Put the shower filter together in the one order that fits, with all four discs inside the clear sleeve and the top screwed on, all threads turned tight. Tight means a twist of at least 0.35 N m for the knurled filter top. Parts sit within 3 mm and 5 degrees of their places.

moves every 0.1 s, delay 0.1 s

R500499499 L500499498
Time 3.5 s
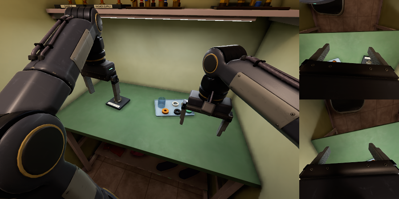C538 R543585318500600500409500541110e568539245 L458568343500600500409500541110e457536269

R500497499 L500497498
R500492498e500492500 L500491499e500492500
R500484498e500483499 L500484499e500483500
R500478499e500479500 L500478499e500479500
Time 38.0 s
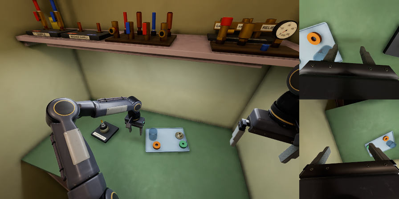C538 R577585297500600500409500541110e580540220 L481664373499600497406500533063e423577328

L548514484502500499500e526509520
L546514485e527510519
L544515486e529511518
L540516487e529513517
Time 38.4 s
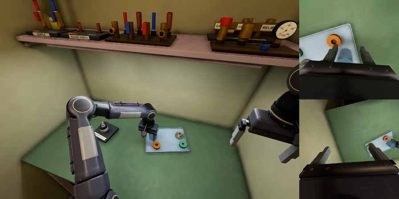C538 R577585297500600500409500541110e580540220 L501671367500600499406500533063e434581336

L529516490501500500500e522512513
L516513494
L507507496
hold
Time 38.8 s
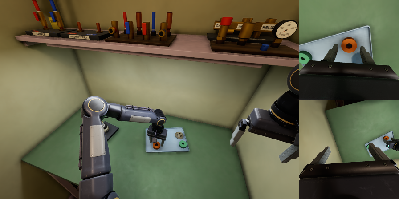C538 R577585297500600500409500541110e580540220 L512677364499600500406499533063e444586342

hold
L499499500
L499500500
L500505499
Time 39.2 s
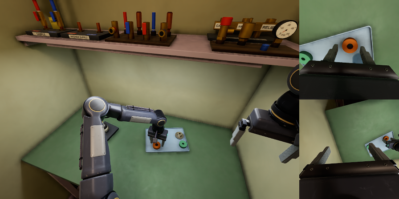C538 R577585297500600500409500541110e580540220 L512677363500600500406500533063e444586342

L500510499
L500511499
L499510499
L500508499
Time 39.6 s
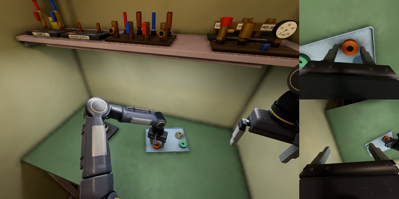C538 R577585297500600500409500541110e580540220 L512682363500600500406500533063e445588343

L500507499
hold
hold
L499499500500500500482
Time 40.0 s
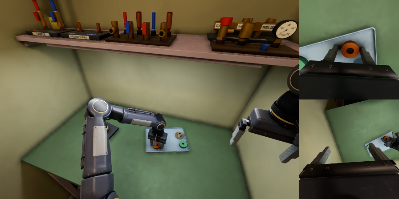C538 R577585297500600500409500541110e580540220 L512684363500600500406500533063e446589344

hold
hold
hold
hold
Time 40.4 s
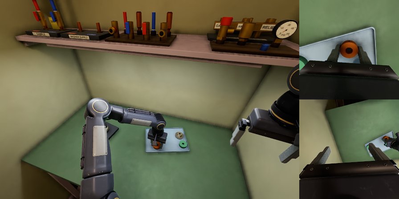C538 R577585297500600500409500541110e580540220 L512684364500600500406500533049e445589344

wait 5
L499500499
hold
hold
L500492499
L500483499
L499470500e493487493
L496461500e489482489
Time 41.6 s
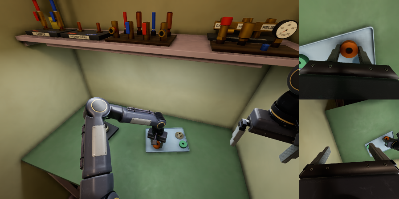C538 R577585297500600500409500541110e580540220 L512682364500600500406500533049e445587343

L487458503e485479485
L476460507e479479481
L465469510500500500500e474483480
L457476512e472486479
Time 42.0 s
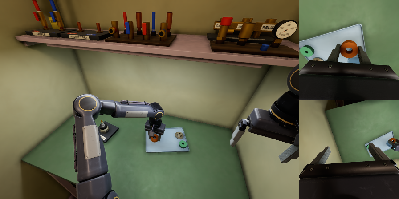C538 R577585297500600500409500541110e580540220 L508666365500600500406500533049e438579337

L453484514e472490480
L452489514e474493481
L452491514e477495482
L453492514e480496483
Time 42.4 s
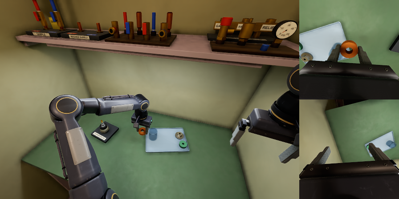C538 R577585297500600500409500541110e580540220 L487656372500600500406500533049e426574327

L452492514e482497484
L452491514e483499485
L451492514
L451492514
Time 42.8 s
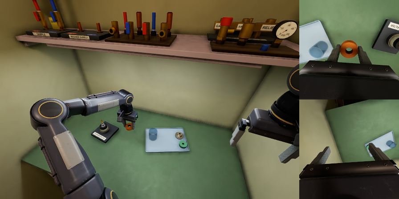C538 R577585297500600500409500541110e580540220 L468654377500600500406500533049e418573320

L453491514
L453491514e488505493
L452492514e488508496
L452494514e490509498
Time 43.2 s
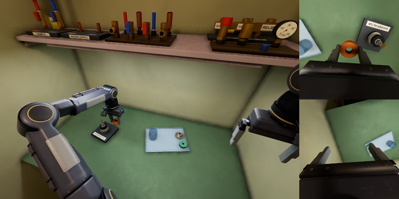C538 R577585297500600500409500541110e580540220 L445649385500600500406500533049e412573316

L453496514e492510500
L457499512e493512502
L470504508
L482508504
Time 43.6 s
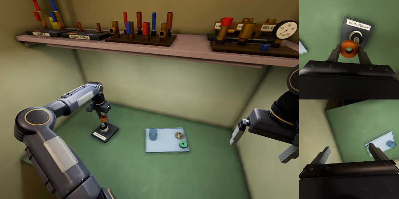C538 R577585297500600500409500541110e580540220 L425648391500600500406500533049e408578315

L492506502
hold
hold
hold
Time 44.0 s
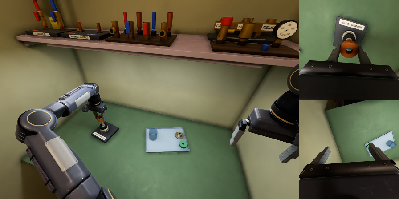C538 R577585297500600500409500541110e580540220 L419651393500600500406500533049e407580316

hold
hold
L502498498
hold
hold
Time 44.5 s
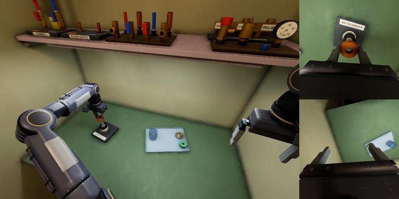C538 R577585297500600500409500541110e580540220 L420651393500600500406500533049e407580316

hold
L500506499
L499515498
L500522498
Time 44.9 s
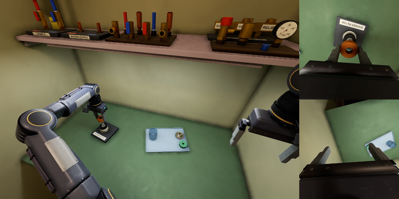C538 R577585297500600500409500541110e580540220 L420653393500600500406500533049e407580316

L500522499
L501518499
L501512499
L500508499
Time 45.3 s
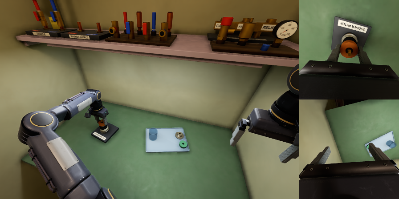C538 R577585297500600500409500541110e580540220 L420661392500600500406500533049e406584317

L500507499
L501508498e496508501
L501507498e497507501
L501504498
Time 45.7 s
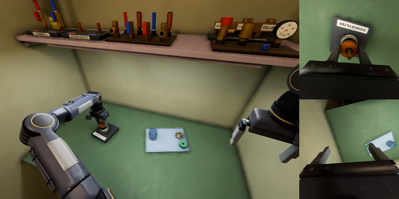C538 R577585297500600500409500541110e580540220 L420666392500600500406500533049e405586318

hold
hold
L501500498500500500514
hold
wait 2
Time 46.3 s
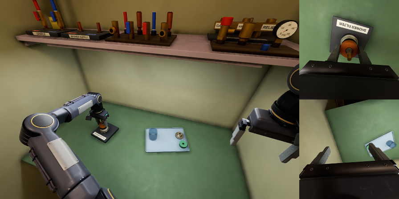C538 R577585297500600500409500541110e580540220 L419666392500600500406500533052e405586318

hold
hold
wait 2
L501489499
L501478499
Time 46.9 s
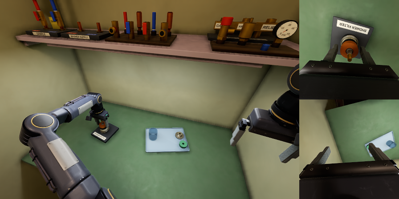C538 R577585297500600500409500541110e580540220 L420666392500600500406500533063e405586318

L506466498
L513461496
L529466494e509483497
L543478491
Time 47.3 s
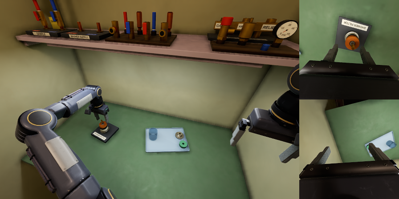C538 R577585297500600500409500541110e580540220 L424652392500600501406499533063e408580316

L549492489
L550501489
L551505489e511498510
L553507489e512501513
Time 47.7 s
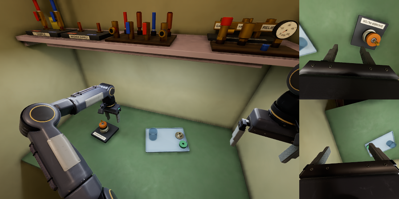C538 R577585297500600500409500541110e580540220 L445650388499600500406499533063e413574317

L553509488e514502515
L551508488e516503516
L551508489
L551508489
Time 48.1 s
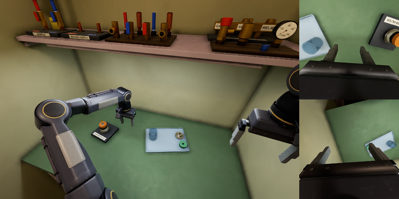C538 R577586297500600500409500541110e580540220 L465653383499600500406499533063e419575323

L551507489
L552508489e525508520
L552508489e526511521
L551508489e529511520
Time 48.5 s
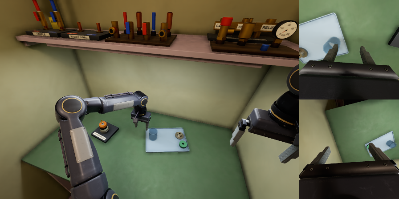C538 R577585297500600500409500541110e580540220 L487657379499600500406499533063e429577331

L552508489e532510519
L551508489e535510517
L551507489e537511516
L551507489e538512514
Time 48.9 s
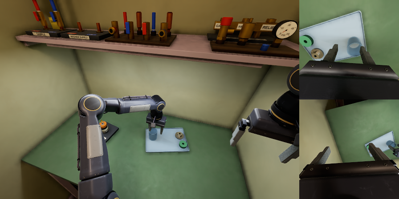C538 R577585297500600500409500541110e580540220 L512661374499600500406499533063e443581340

L551508489e540512512
L551509489e542513509
L549509489e542514507
L550511489
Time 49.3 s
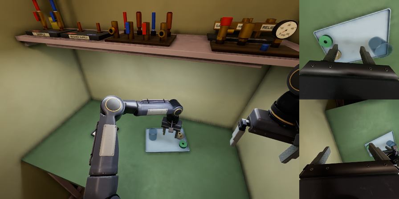C538 R577585297500600500409500541110e580540220 L535665369499600500406499533063e461587345

L545517491
L539521491
L525521494
L512518497
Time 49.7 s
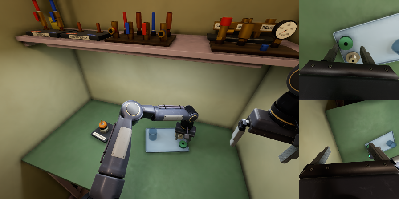C538 R577586297500600500409500541110e580540220 L554674365499600500406499533063e479594346

L503510499
L500503499
hold
hold
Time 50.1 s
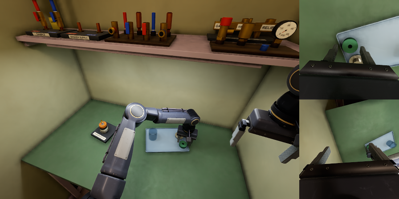C538 R577585297500600500409500541110e580540219 L556678365500600500406499533063e483597346

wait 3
L498499500
Le498503501
hold
hold
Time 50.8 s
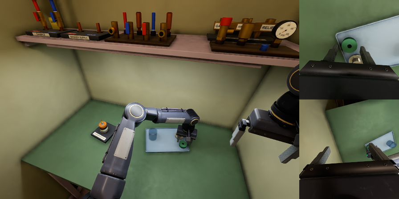C538 R577585297500600500409500541110e580540220 L555678365500600500406500533063e482597346

hold
L500505499
L500511499
L499512499
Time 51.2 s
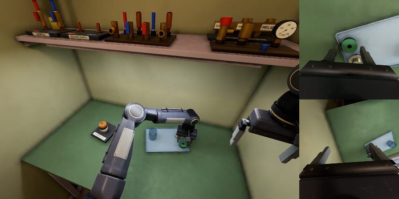C538 R577585297500600500409500541110e580540220 L555678365500600500406500533063e482598346

L499509500
L500505499
hold
L499499499
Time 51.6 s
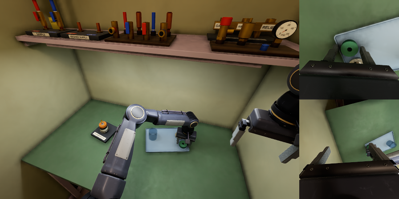C538 R577585297500600500409500541110e580540220 L555683365500600500406500533063e483600347

L499499500500500500482
hold
hold
hold
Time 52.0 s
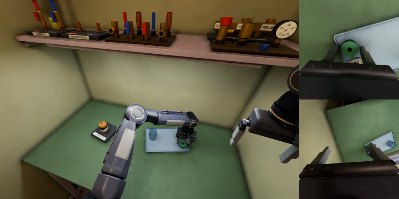C538 R577585297500600500409500541110e580540220 L555683365500600500406500533056e483600347

hold
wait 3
L499491499
L499481499
L496469500e492487498
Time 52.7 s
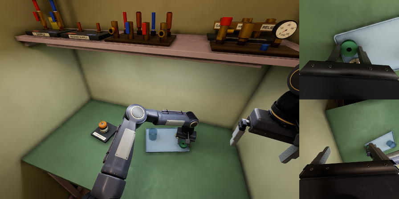C538 R577585297500600500409500541110e580540220 L555683365499600500406500533048e483599347

L489461501e486483498
L476461504
L464467506
L456476508
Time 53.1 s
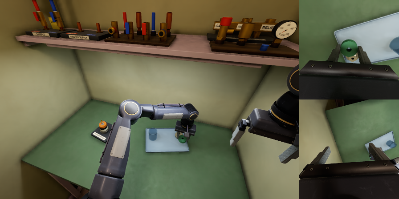C538 R577585297500600500409500541110e580540220 L550667366500600501406500533048e476591346

L451484509e458486496
L449489509e456489494
L449491509e458490492
L449493509e460491490
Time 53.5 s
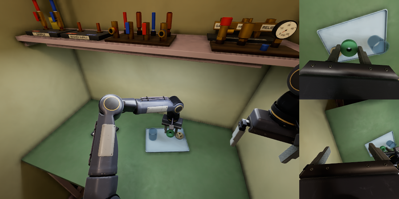C538 R577585297500600500409500541110e580540220 L532660370500600500406500533048e458584343

L449493509
L449493509
L448492510
L450492509e468494484
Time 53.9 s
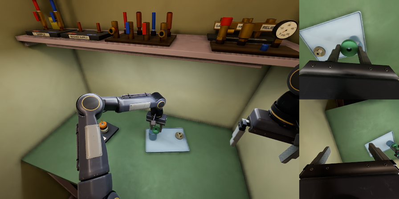C538 R577585297500600500409500541110e580540220 L507656375500600500406500533048e441579337

L449492510e469496483
L448493510e472495482
L449492509e475494481
L450492509e478495482
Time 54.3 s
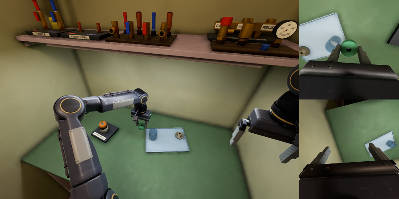C538 R577585297500600500409500541110e580540220 L488653379500600500406500533048e427576330

L450492509e480497483
L450492509e482498484
L448493509e483499485
L448492509e485500487
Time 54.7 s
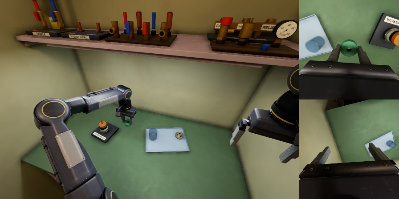C538 R577585297500600500409500541110e580540220 L466650383500600500406500533048e418574322

L450492509e487502489
L449493509e488504491
L449494509e489505494
L450496509e490507496
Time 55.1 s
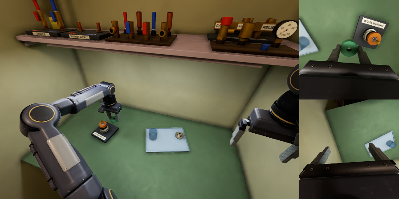C538 R577585297500600500409500541110e580540220 L441647388500600500406500533048e412575317

L456500507e491509499
L467505505
L481508503
L492506501
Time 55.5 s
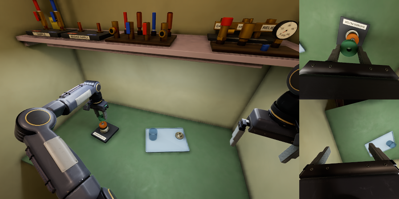C538 R577585297500600500409500541110e580540220 L422648392500600500406500533048e408579316

hold
hold
hold
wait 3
L502498498
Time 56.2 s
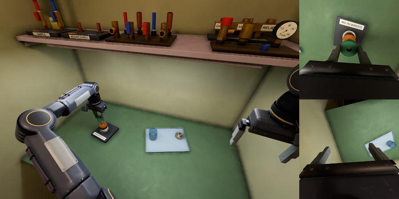C538 R577585297500600500409500541110e580540220 L419649393500600500406500533048e408580316

hold
hold
hold
L500505499
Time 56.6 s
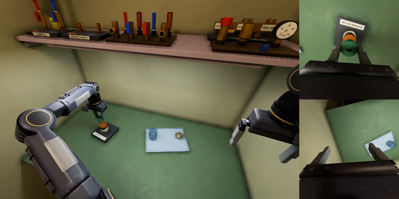C538 R577585297500600500409500541110e580540220 L420649393500600500406500533048e408579316

L500510498
L500511498
L500509499
L500510499
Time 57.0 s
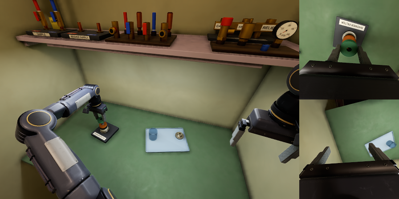C538 R577585297500600500409500541110e580540220 L420653393500600500406500533048e407580316

L500509499
L501509498
L501509498
L501509499
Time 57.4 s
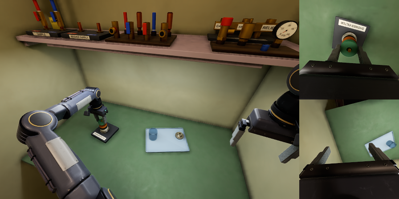C538 R577585297500600500409500541110e580540220 L420658393499600500406499533048e406582317

L501509498
hold
L501500498
hold
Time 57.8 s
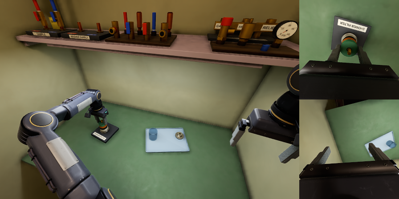C538 R577585297500600500409500541110e580540220 L420661393500600500406499533048e406583317

hold
L501499498500500499515
hold
hold
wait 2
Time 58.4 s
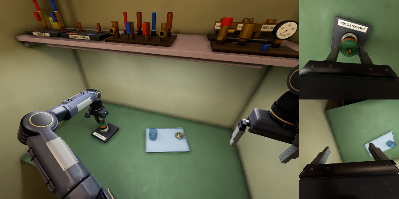C538 R577585297500600500409500541110e580540220 L420661392500600500406500533061e406584317

hold
hold
hold
L501490499500500501511
L503480498e502494498
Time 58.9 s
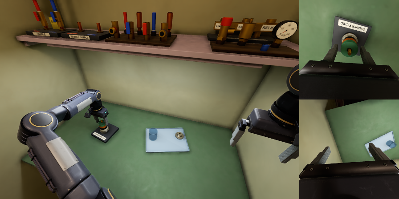C538 R577585297500600500409500541110e580540220 L420661392500600500406500533063e406584317

L512470497
L522467496
L537476494
L547489493
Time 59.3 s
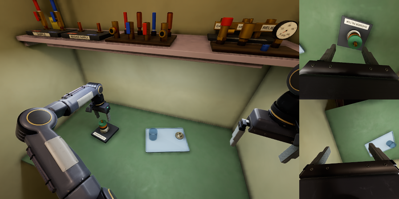C538 R577585297500600500409500541110e580540220 L427649392499600500406499533074e408578316

L552499492e511496508
L552505492e511501511
L552509492e513502513
L551509492e515502515
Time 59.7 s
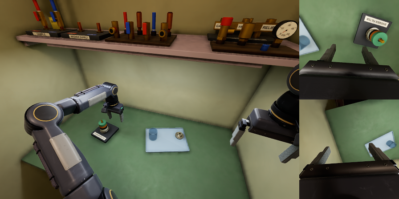C538 R577585297500600500409500541110e580540220 L449649389499600500406499533074e414575319

L551509492e516504517
L550509493
L551509493
L553509492
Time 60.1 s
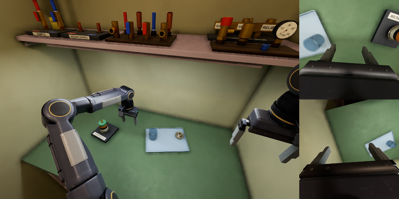C538 R577585297500600500409500541110e580540220 L471654386499600500406499533074e421577326

L552510492e524509520
L551510492e525512520
L548511493
L544513493
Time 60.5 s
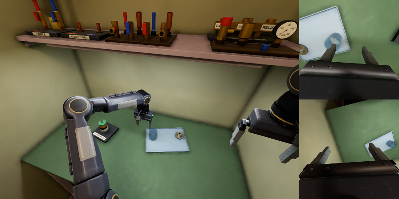C538 R577585297500600500409500541110e580540220 L491658383499600500406499533074e432580335

L533513495
L520512496
L508506498
L502502499
